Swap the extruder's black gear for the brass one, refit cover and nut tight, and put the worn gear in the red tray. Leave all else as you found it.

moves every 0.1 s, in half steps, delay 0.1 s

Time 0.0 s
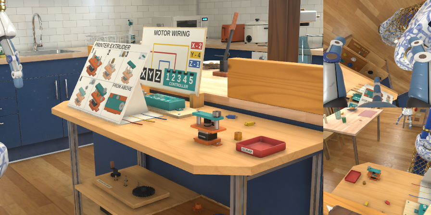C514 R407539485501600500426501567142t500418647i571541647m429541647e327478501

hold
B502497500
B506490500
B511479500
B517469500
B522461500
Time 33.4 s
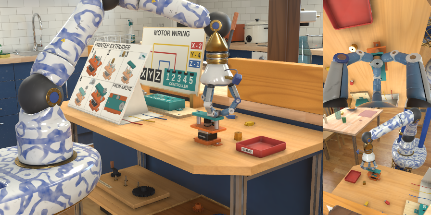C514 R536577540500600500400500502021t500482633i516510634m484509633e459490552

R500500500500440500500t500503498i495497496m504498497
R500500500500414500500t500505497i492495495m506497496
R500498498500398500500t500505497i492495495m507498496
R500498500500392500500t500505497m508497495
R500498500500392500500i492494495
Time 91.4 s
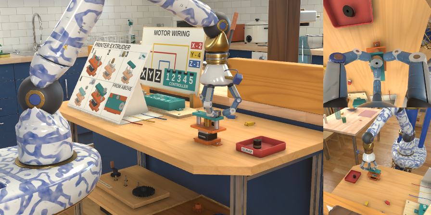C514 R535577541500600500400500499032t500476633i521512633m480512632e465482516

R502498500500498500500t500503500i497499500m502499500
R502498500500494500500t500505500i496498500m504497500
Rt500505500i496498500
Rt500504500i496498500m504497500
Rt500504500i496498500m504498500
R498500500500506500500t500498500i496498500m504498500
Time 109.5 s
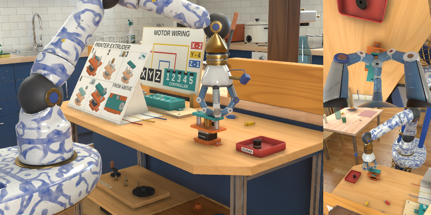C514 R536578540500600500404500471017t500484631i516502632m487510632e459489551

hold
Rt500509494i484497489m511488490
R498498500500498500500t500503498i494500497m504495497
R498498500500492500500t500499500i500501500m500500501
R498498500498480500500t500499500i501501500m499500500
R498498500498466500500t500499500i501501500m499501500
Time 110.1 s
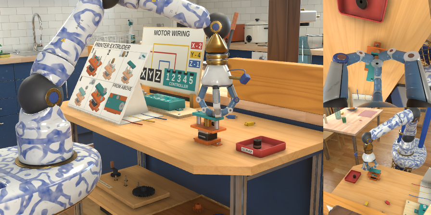C514 R536578540500600500407500464020t500482632i518503632m485511632e459489550

R498500500500438500500t500498499i501502499m498501499
R500500500500412500500t500495500i504505500m495503500
R500500498500400500500t500494500i504507500m495502500
R500500500500404500500t500496500i503507500
R500500500500442500500t500499500i500505500m498500500
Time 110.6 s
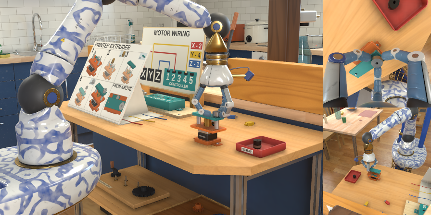C514 R536578540500600500458500409032t500475632i522510632m480513632e459486544

R500500500500480500500
hold
hold
R500498498500498500500t500503500i498499500m502498500
R500498498500494500500t500505500i496498500m503497500
Rm503497500
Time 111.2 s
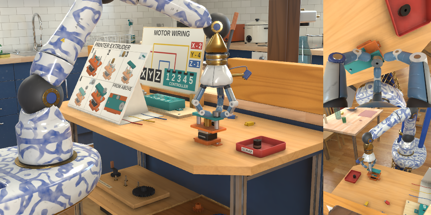C514 R536578540500600500468500405030t500477632i520512632m480512632e460486543

Rt500504500i496498500m504498500
Rt500498500i496498500m504498500
R500498500500504500500i496498500m504498500
R500500500500524500500i500500501m504498500
R500500500500544500500t500503499i496498498m503498498
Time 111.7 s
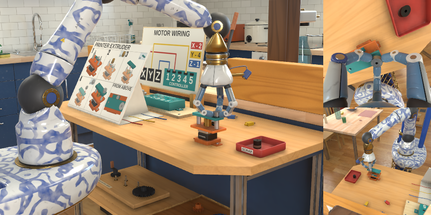C514 R536578540500600500466500406023t500478632i516509633m485509633e460486544

R500500500500554500500t500510496i489494492m510494492
R500500502500558500500t500514492i483490486m516490486
R500498502500560500500t500513492i483490487m517489486
R502498500500558500500t500511494i485492489m513488489
R502496500500558500500t500512493i482493487m512486488
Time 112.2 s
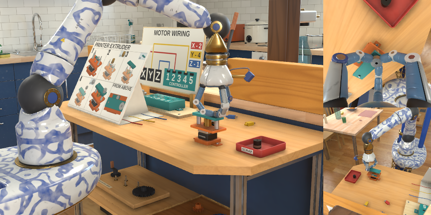C514 R535578540500600500427500431017t500482631i515507631m489511631e459487547

R502496498500556500500
R500496500500536500500t500512492i481496487m510483487
R500496502i483498488m510481487
hold
Ri483500489m509480488
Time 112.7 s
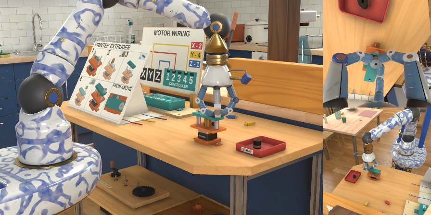C514 R536578539500600500407500463016t500482631i514503631m491514631e459489550

Rt500509494i489497492m509486490
R500496504500496500500t500503498i495500497m503495497
R500494504500492500500t500499500i500501500m500500501
R500496502500480500500t500499500i500501500m499500500
R500496502500464500500t500498499i501501499m498500499
R500498502500440500500t500498499i501501499m498500499
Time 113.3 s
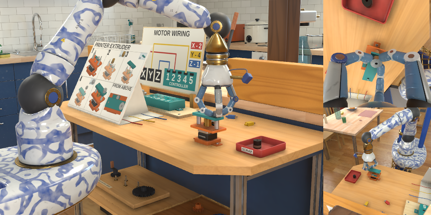C514 R536578540500600500414500449021t500480631i517504632m490516632e459488548

R500500500500422500500t500495500i504504499m493501500
R500500500500412500500t500495501i505506500m491499501
R500500500500416500500t500497501i505507500m492498501
R500498500500448500500t500500501i502504501m495497501
Ri500502501
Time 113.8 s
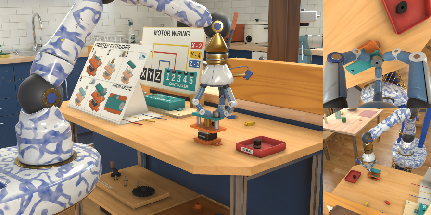C514 R536578540500600500466500406033t500475632i522512631m481514632e460486543

R500500500
hold
R500500500500500500500t500503500i498499500m502498500
R500500500500496500500t500505500i496498500m504497500
R500502500500494500500
Rt500504500i496498500m504497500
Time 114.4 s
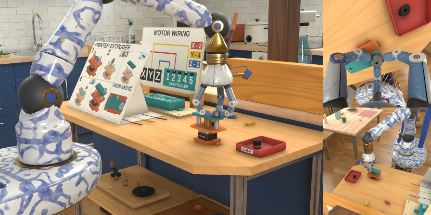C514 R536578540500600500468500405026t500479632i519511632m482511632e460486543

Rt500498500i496498500m504497500
Ri496498500m504497500
R498500500500504500500t500499500i499500500m501500500
R500500500500524500500t500507497i493496495m507496495
R500500502500544500500t500512494i486492490m514492489
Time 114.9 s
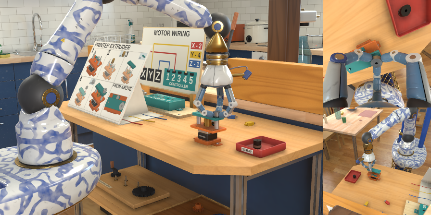C514 R535578540500600500466500406022t500479632i516509633m485509633e460486543

R500500500500554500500t500513492i483491487m516490486
R500498500500558498500
R502498500500560498500t500512492i483492487m514488487
R502496500500560500500t500512493i482493487
R502496500500558500500m512485488
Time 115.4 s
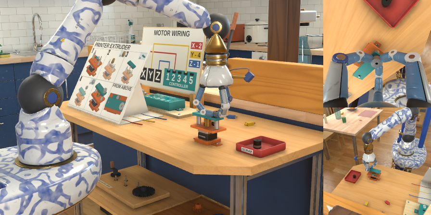C514 R535578540500600500424501435017t500482631i516505631m490512631e459487547

R500496498500554500500i481496487m510483488e500512524
R500496500500534502500
Rt500512492i483500489m510480487
R500496504500502500500m509479487
hold
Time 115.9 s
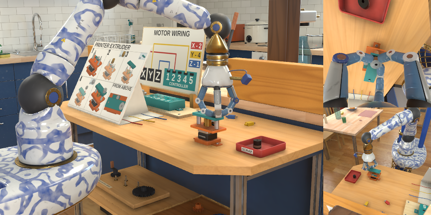C514 R536578539500600500407500462016t500483631i514502630m491514631e460489551

R500500500i483502490m508477487
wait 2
Ri484503491m508476487
Rt500510493i486502492m510481487
R500498506500498500500t500504497i495500497m505493496
R499496508500494500500t500499500i500499500m501500500
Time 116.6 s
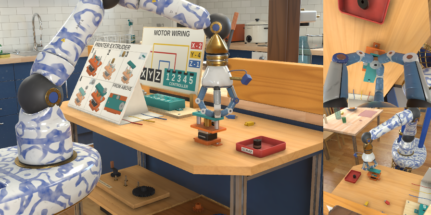C514 R536578539500600501408500462016t500482631i513504630m491514631e459489550

R500496506498484500500i501500500m499500500
R498496504498470500500t500498500m498500500
R498498504500446500500t500498500i500501499m498500500
R500500502500422502500t500496500i502502499m495501500
R500500502500410502500t500495500i505505499m492499500
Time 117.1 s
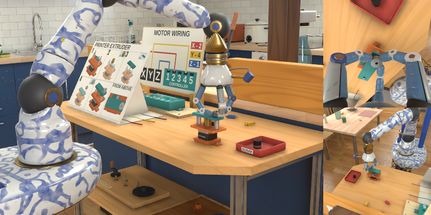C514 R536578540500600500429500429023t500479632i517506631m488516632e459488548

R500500502500410500500t500496501i505506501m492498501
R498500500500440500500t500499501i505506501m494497501
R500500498500476500500i502503501
Ri500501500
Ri499499500m499499500
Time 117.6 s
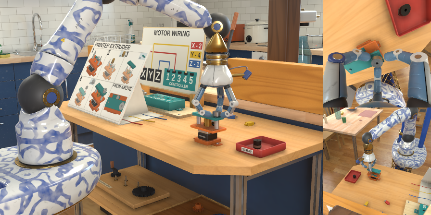C514 R536578540500600500467500406033t500476633i521512632m480513632e460486544

Rt500503500i499500501m501498500
R500498500500498500500t500505500i496498501m504497500
R500498500500496500500
Rt500504500i496497500m504497500
Rt500499500i495497500m504497500
Ri495497500m504498500
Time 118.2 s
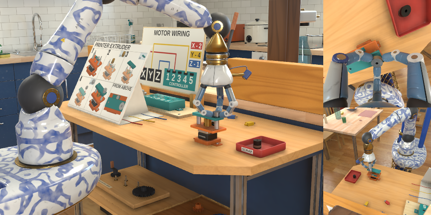C514 R536578540500600500469500405022t500480633i517510633m484509633e460486544

Ri498499500m500501500
R500500502500518500500t500505498i494497496m506497496
R500500502500540500500t500511494i487493490m513493490
R498500502500554500500t500511493i485492488m515491489
R500498502500558500500t500509494m513491490
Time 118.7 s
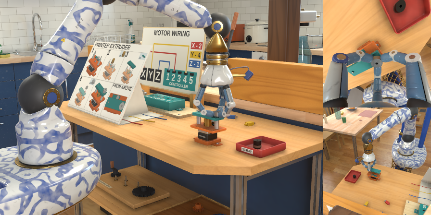C514 R535578540500600500446500416018t500482631i516507632m487510632e460487546

R500498500500558500500i485494490
R500498500500558498500i484494489m511488490
R500498500500560498500t500510494i482494488m511486489
R500498500500558500500t500512492i480495486m511484487
R502498498500540502500i479496486m509482488
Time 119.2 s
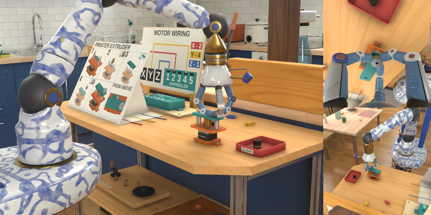C514 R535578540500600500410500456017t500482631i515503631m491514631e459489550

R500496502i481498488
R500496504i483500489m509480487
hold
R500500500500500500500i482501490m509478487
hold
hold
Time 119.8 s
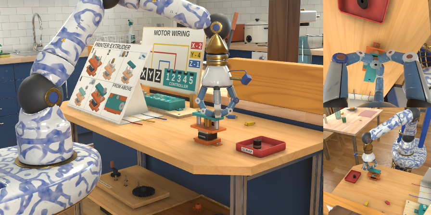C514 R536578539500600500407500463015t500482631i512503630m490513631e460489550

Ri483502490m508477486
R500500500
hold
Rt500513492i485502491m509476486
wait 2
R500498506500498500500t500508496i492500496m508486492
R499494508500492500500t500501500i499500500m501498500
R499496508500480500500t500499500i501500500m499500500
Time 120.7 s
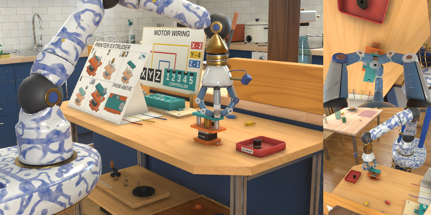C514 R536578539500600500408500462016t500482632i512504631m489513631e459489550

R500498506498464500500t500498499i500501499
R500498504500440500500t500498499i500501498m498500499
R500500504500420500500t500498499i500501498m498500499
R500500502500410500500t500495500i505504499m493501500
R500500502500416500500t500496501i506504500m493499501
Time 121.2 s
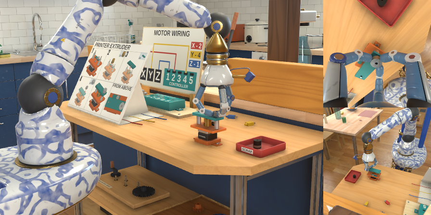C514 R536578540500600500438500421023t500478631i516508631m487514631e460487546

R500500500500446500500t500498501i507505501m494498501
Ri504503501
Ri501501501
R500500500500500500500i499500501
hold
Rt500503500i498499500m501498500
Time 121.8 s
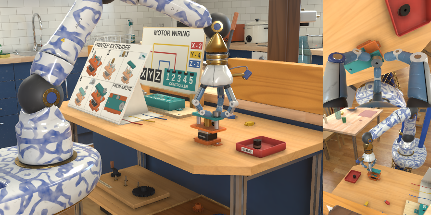C514 R536578540500600500467500406032t500476632i521512633m480512632e460486544

R500498500500498500500t500505500i496497500m503497500
R500498500500496500500i496497500
R500500500500496500500t500504500i496498500m504498500
Rt500498500i495498500m504498500
R500500500i495498500
R500500500500504500500t500499500i499500500m500500501
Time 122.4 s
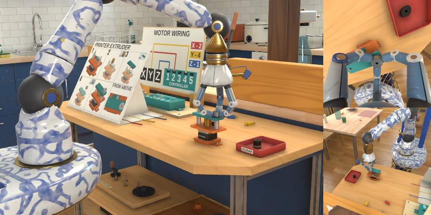C514 R536578540500600500469500405022t500479632i516509633m484509632e460486544

R500500500500524500500t500506498i493496495m506496496
R500500502500544500500t500512494i486492489m514492490
R500500502500554500500t500515491i481490484m518490485
R500498502500558500500t500512492i482491486m517489486
R500498500500558500500t500511493m515488487
